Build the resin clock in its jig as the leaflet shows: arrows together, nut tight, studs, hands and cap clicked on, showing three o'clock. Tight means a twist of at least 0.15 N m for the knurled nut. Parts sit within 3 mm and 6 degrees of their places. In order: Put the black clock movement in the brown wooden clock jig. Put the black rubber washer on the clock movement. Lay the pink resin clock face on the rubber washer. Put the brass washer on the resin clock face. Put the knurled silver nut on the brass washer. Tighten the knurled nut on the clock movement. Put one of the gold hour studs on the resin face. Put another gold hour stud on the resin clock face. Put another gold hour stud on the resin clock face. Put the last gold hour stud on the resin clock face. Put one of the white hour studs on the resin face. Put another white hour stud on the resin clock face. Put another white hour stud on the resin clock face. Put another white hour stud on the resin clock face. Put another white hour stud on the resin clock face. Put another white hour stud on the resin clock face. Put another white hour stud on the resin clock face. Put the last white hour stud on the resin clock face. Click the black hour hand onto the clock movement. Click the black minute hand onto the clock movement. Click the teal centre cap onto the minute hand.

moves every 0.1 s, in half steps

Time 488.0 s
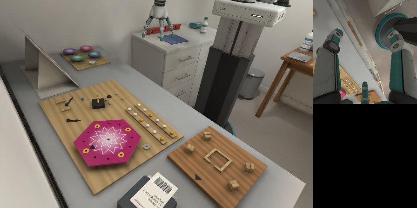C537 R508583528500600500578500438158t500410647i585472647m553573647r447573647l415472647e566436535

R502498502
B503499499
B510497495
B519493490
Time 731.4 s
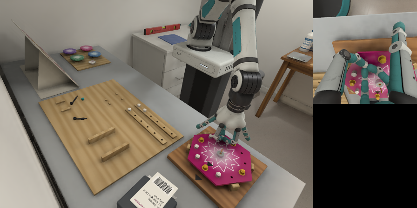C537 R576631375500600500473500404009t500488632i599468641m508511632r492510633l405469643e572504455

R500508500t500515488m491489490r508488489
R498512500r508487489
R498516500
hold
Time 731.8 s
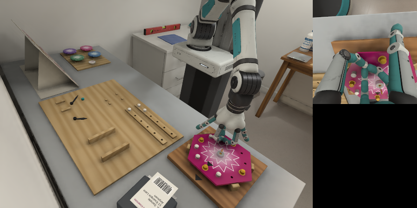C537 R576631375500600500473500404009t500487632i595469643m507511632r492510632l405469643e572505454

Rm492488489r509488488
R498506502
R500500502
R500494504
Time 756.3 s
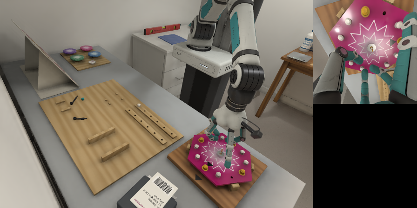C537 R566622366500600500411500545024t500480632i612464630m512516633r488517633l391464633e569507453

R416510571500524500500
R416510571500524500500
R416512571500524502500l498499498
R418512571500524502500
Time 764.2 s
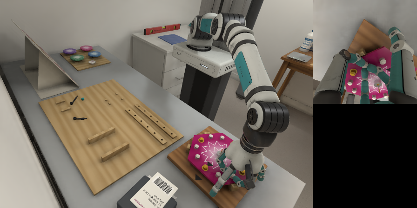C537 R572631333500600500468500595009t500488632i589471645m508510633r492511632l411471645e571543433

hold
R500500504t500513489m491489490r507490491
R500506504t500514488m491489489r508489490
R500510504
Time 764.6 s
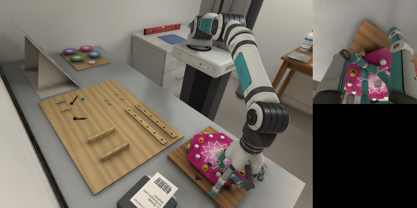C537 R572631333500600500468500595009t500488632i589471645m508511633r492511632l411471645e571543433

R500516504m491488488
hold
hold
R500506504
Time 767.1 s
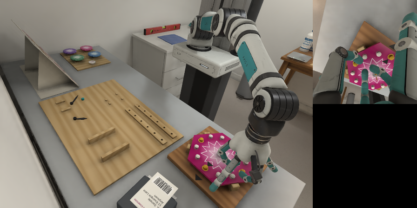C537 R572620333500600500468500595024t500480633i611464631m511516633r488517632l391465633e571539434

R500442504l498499498
R500418504
R500398504496500498500l496499496
R496392506492498498500l496499496
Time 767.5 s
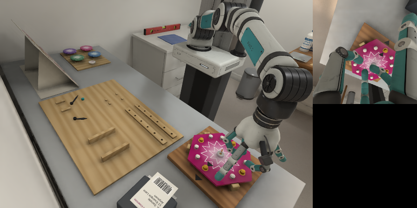C537 R572605333500600499468501595024t500480633i611464631m511516633r488517632l391464632e571533436

R485400513492492500500
R469420520492482502500l497499497
R445450527498470502500
R426474534506458502500
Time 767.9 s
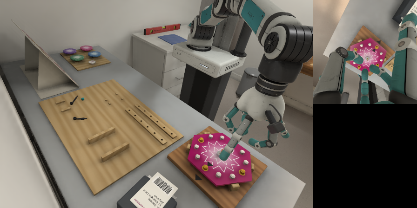C537 R566588336500600494456506589024t500480633i611464631m511516633r488517632l390464632e568521442

R416496539508452502500
R414502541506450502500
R414504543504450502500
R412502543504450502500
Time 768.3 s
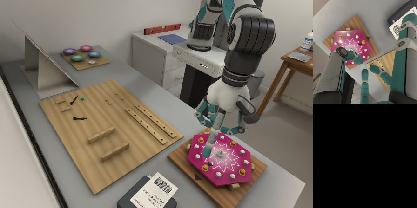C537 R548588344500600498426501568024t500480633i611464631m511516633r488517632l390464632e560515446

R412504541502448500500
R412506541502448500500
R412504543500450502500
R412504543500450502500
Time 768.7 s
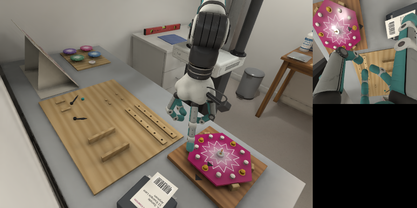C537 R529590353500600500407500536024t500480633i611464631m511516633r488517632l390464632e553511451

R414502543500448500500
R414504541500448500500
R412504541500450500500
R412504541500450502500
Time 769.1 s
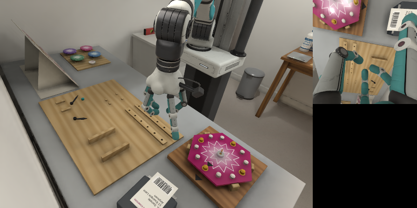C537 R510591361500600500400500499024t500480633i611464631m511516633r488517632l390464632e545509455

R412504543500448502500
R414504543500448500500
R412504541500450500500
R412506541500450502500
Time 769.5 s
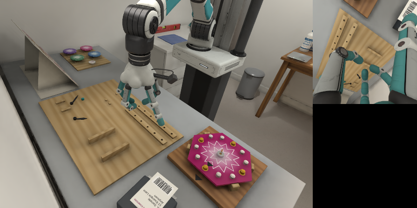C537 R491593370500600500408500462024t500480633i611464631m511516633r488517632l390464632e538509459

R414504541500448502500
R414504541500448500500
R412506541500450500500
R412506543500450500500
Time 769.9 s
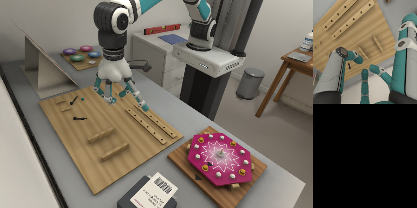C537 R472594378500600500429500430024t500480633i611464631m511516633r488517632l390464632e529512461

R412504543500448502500
R412504541500448502500
R414504541500450502500
R414506543500450500500
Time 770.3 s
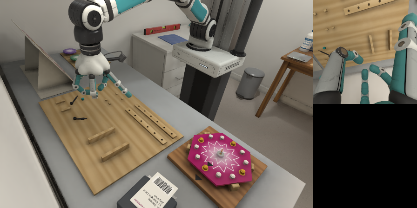C537 R454596386500600500460500408024t500480633i611464631m511516633r488517632l390464632e520518463

R412504543498450502500
R412506541498448504500
R416510541498450506500
R422522539498454506500
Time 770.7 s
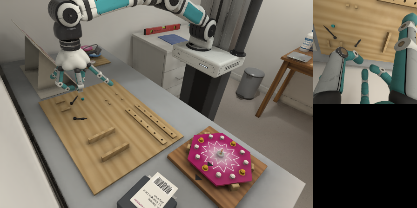C537 R435597395499600499496499400024t500480633i611464631m511516633r488517632l390464632e511527465

R438544532498462504500
R455570523500474502500
R479592511502486498500
R492604504504496496500
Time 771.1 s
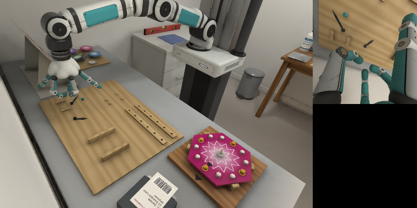C537 R425611400499600499517499402024t500480633i611464631m511516633r488517632l390464632e504538465

R500600502
R502588502
R502562502
R502538502500500500500
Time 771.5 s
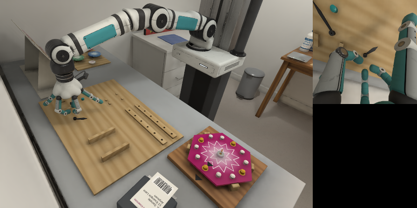C537 R425630400500600500517500401024t500480633i611464631m511516633r488517632l390464632e502548463

R502516502
hold
hold
hold
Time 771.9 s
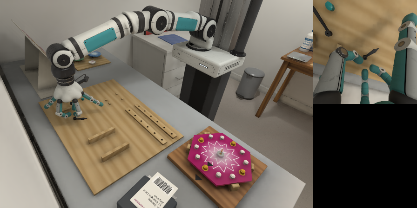C537 R425633399500600500517500401024t500480633i611464631m511516633r488517632l390464632e502549463

R500508504
R500520504
R502530504
R502530502
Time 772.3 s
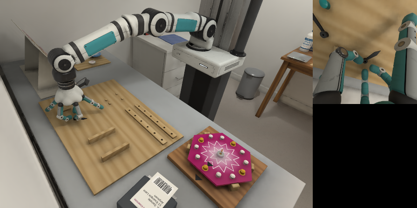C537 R425638400500600500517500401024t500480633i611464631m511516633r488517632l390464632e502552463

R502524502
R502516504
R500506504
hold
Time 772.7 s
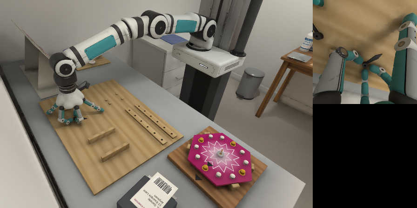C537 R425641400500600500517500401024t500480633i611464631m511516633r488517632l390464632e501554463

hold
R502498502
hold
hold
hold
R502498502
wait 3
Rt500504500m498497500r502497500
Rt500505500m497496500r503496500
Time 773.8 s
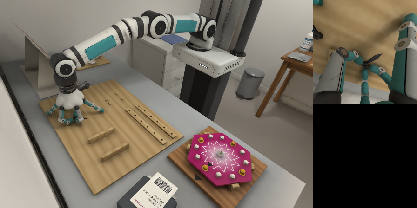C537 R425641399500600500517500401021t500482633i611464631m511515633r489515633l390464632e502554463

Rt500505500m497496500r503496500
Rt500505500m497496500r503496500
Rt500505500m497496500r503496500
Rt500505500m497496500r503496500
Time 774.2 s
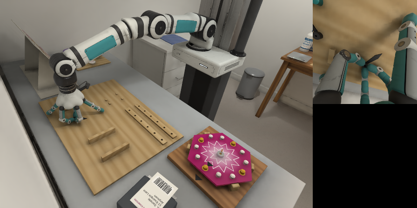C537 R425641399500600500517500401010t500488634i611464631m508511633r492511633l390464632e502554463

Rt500503498m499498498r501498498
Rt500507493i499500501m496494494r504495494l499500499
Rt500512489i496501503m494491490r506491491l502501502
Rt500512489i493502505m493490490r507490491l505502504
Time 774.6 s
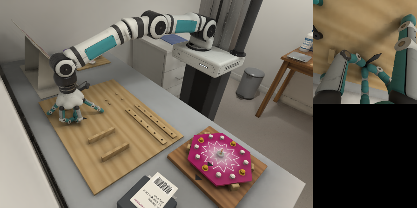C537 R425641399500600500517500401009t500489632i608465633m507510632r492511632l392465634e502554463

Ri494502505m493490491l506502505
Ri494502505l506502504
Rt500512490i494502504l506502504
Ri494502504
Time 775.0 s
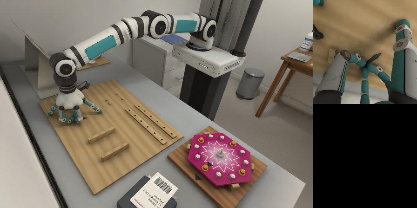C537 R425641399500600500517500401009t500489632i603467638m508510632r493511632l397467638e502554463

Ri494502504l507502504
R502494502t500514488i494502504m492489489r507489490l507502504
R502480502t500514487i493502504m491489489
R502462504i494502504r508489490l507502504
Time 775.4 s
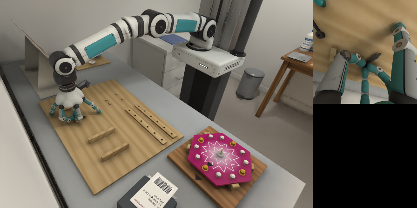C537 R425638399500600500517500401008t500489632i597469641m507510632r493511632l404469641e502553463

R502442504i495502503l507502504
R502430504i495502502l507502503
R502428504i497501501
R500428504i497501501
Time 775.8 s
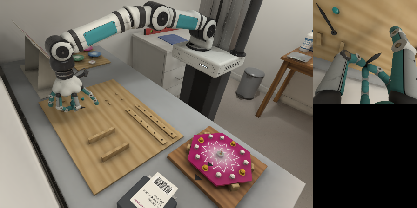C537 R425624400500600500517500401008t500489632i591471644m508510632r493511632l411471645e503545464

R500428502
R504426502
R512422501500496500500
R530424496500488500500
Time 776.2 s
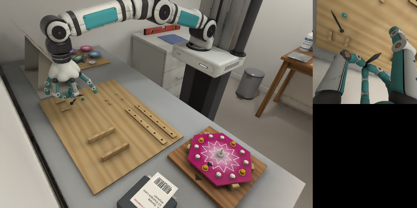C537 R426609399500600500519500402008t500489632i590471644m508510632r493511632l411471645e504539465

R555434487500478500500
R577452478500470500500
R591470475500464500500
R595482474500462498500
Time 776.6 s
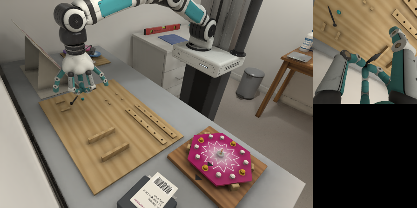C537 R443600394499600500541500409008t500489632i590471644m508510632r493511632l411471645e514523465

R595484474500462498500
R595484472500462500500
R597484472500460500500
R597486474500460498500
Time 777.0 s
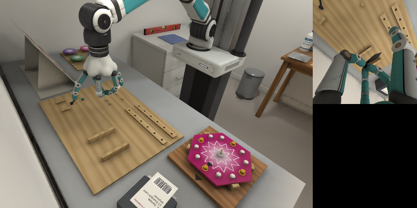C537 R463597387500600500566500425008t500489632i590471644m508510632r493511632l411471645e525511465

R595486474500462498500
R595484472500462500500
R595484472500462500500
R595484474500460500500
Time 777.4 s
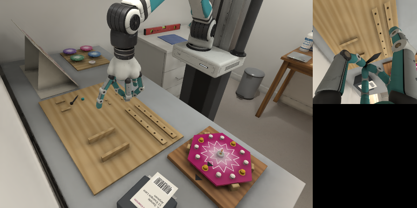C537 R484594381499600500584500446008t500489632i590471644m508510632r493511632l411471645e535505465

R595484474500460498500
R595484474500462498500
R595484472500462498500
R597486472500462500500
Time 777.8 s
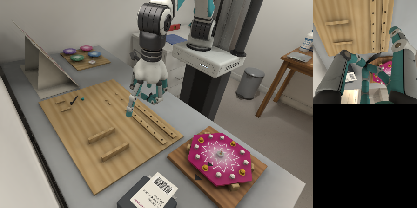C537 R504592375500600500596500473008t500489632i590471644m508510632r493511632l411471645e544501464

R595484474500462500500
R595484474500460500500
R595486474500460498500
R595486472498462498500
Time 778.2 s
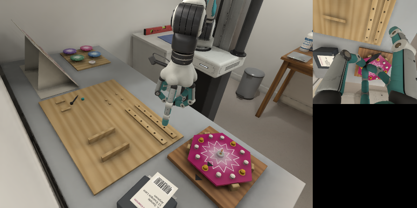C537 R524589368500600500600500502008t500489632i590471644m508510632r493511632l411471645e552499463

R595484472498462498500
R597484474500462500500
R595484474500462500500
R595484472500462500500i499500501m490489489r507488490
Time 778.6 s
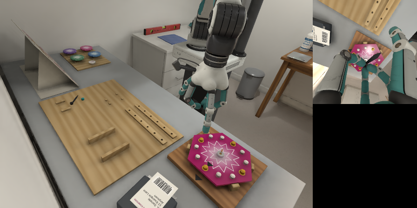C537 R545586362500600500595501530008t500489632i590471645m508510632r493511632l411471645e559500461

R595484472500460498500
R591492475500462498500
R585502477498466500500
R569528484498472500500
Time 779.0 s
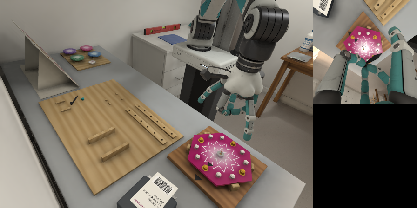C537 R564586356499600500584501555008t500489632i589471645m507510632r492511632l411471645e566503457

R545560489500482498500
R522588495500490498500
R508604500
R502604504
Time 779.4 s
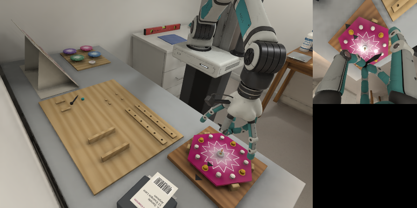C537 R568605354500600500580500560008t500489632i589471645m507510632r492510632l411471645e569508452

R500598504
R500578504
R500552502
R500526502
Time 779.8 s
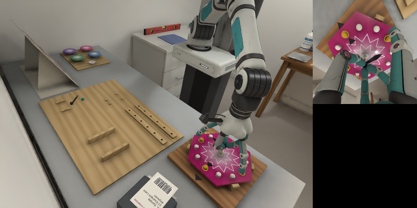C537 R568621354500600500580500560008t500489632i589471645m507510632r492510632l411471645e569513447

R500508504
hold
hold
R500498502
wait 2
R498498502
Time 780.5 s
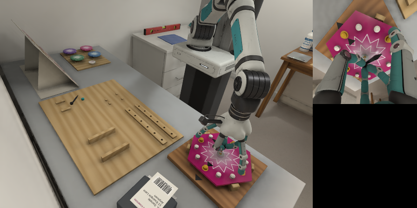C537 R568621354500600500580500560008t500489632i589471645m507510632r492510632l411471645e569514447

hold
hold
hold
R500498504500498500500
R500500504500494500500
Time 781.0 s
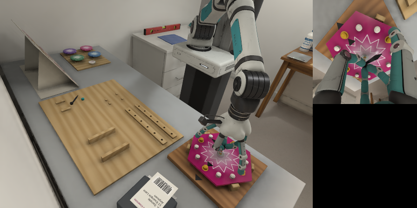C537 R568622354500600500579500561008t500489632i589471645m507510632r492510632l411471645e569514447

R498502504500492500500t500514488r508489489
R498506502500492500500
R500508502
R500510502
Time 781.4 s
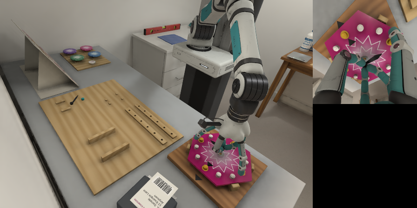C537 R568623354500600500577500564008t500489632i589471645m507510632r492510632l411471645e568515446

R500510504
R500510504
R500508502
R500504502
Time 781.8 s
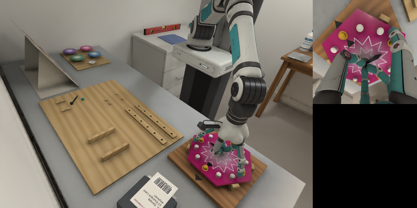C537 R568626354500600500577500564008t500489633i589471645m507510632r492510632l411471645e568516445

R502502502
R502500504
R500500504
R498498504
R498500502
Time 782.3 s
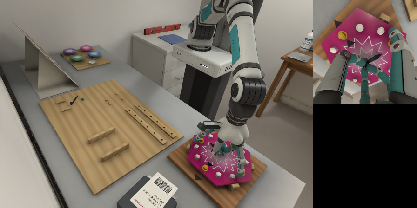C537 R568626354500600500577500564008t500489633i589471645m507510632r492510632l411471645e569516445

hold
R500500502
R500500504
hold
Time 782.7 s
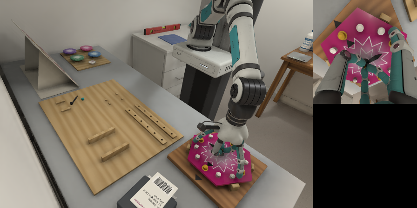C537 R568627354500600500577500564008t500489633i589471645m507511632r492510632l411471645e568516445

R500500502
hold
hold
R500502504
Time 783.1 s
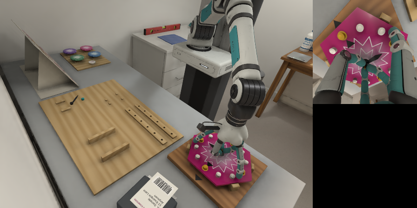C537 R568627354500600500577500564008t500489633i589471645m507511632r492510632l411471645e568517445

R500506504
R500512502m492488489r509489489
R500518502
R500520504
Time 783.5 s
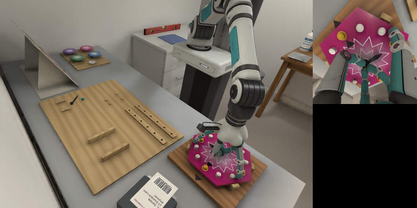C537 R568628354500600499577500564009t500489632i589471645m507511632r492511632l411471645e568517445

R500518504
R500510504
R500502504
R500496504
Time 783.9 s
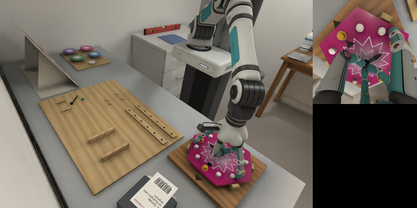C537 R568628354500600500577500564009t500489632i589471645m507511632r492511632l411471645e569517445

R500490504
R500488504
hold
hold
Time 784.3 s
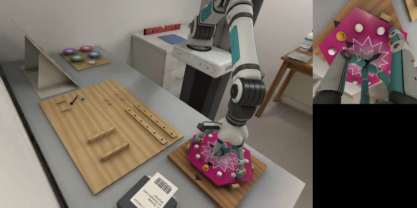C537 R568627354500600500577500564008t500489633i589471645m507510633r492511632l411471645e569516445

R500494502
R500496502t500511490m494491491r506491492
R500500502t500504497m498497497r502497497
R500504502t500499500m500501500r500501500
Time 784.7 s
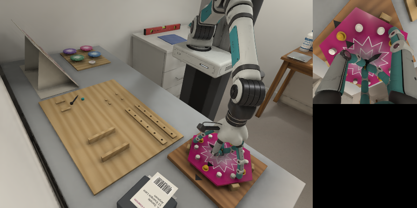C537 R568628354500600500577500564009t500489633i589471645m507511632r492511632l411471645e569517445

hold
Rt500499500m501501500r499501500
Rt500498500m501501500r499501500
Rt500495500i503499499m502503500r498503500l497499499
Rt500491500i510497495m505506500r495506500l490497495
